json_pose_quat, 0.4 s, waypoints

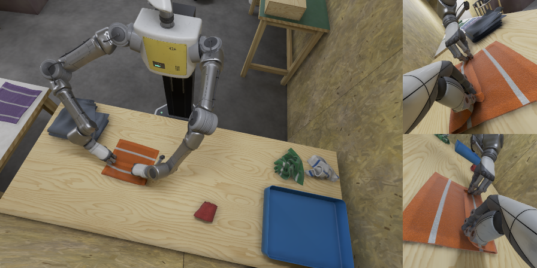R 611 -240 30, 3 14 -99, 43 89 14, 0, tips 19 50 132, 27 56 135, 6 61 134, -12 57 132. L 655 -53 31, -3 -13 -99, 1 99 -13, 0, tips 18 -47 133, 23 -61 135, 6 -58 135, -11 -57 132. Base. Camera 874 257 1150, -43 0 -90, -17 98 8
{"right": {"position": [0.611, -0.240, 0.030], "rotation": [0.001, 0.219, 0.973, 0.070], "gripper": 0.000, "thumb": [0.019, 0.050, 0.132], "index": [0.027, 0.056, 0.135], "middle": [0.006, 0.061, 0.134], "ring": [-0.012, 0.057, 0.132]}, "left": {"position": [0.655, -0.053, 0.031], "rotation": [0.014, -0.007, -0.998, 0.067], "gripper": 0.000, "thumb": [0.018, -0.047, 0.133], "index": [0.023, -0.061, 0.135], "middle": [0.006, -0.058, 0.135], "ring": [-0.011, -0.057, 0.132]}, "base": [0.000, 0.000, 0.000]}

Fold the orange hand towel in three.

{"right": {"position": [0.610, -0.243, 0.031], "rotation": [0.000, 0.220, 0.973, 0.063], "gripper": 0.052, "thumb": [0.013, 0.017, 0.134], "index": [0.024, 0.084, 0.135], "middle": [0.007, 0.085, 0.135], "ring": [-0.012, 0.085, 0.131]}, "left": {"position": [0.656, -0.050, 0.031], "rotation": [0.014, -0.011, -0.998, 0.062], "gripper": 0.053, "thumb": [0.013, -0.017, 0.134], "index": [0.025, -0.085, 0.135], "middle": [0.006, -0.085, 0.135], "ring": [-0.011, -0.085, 0.131]}}
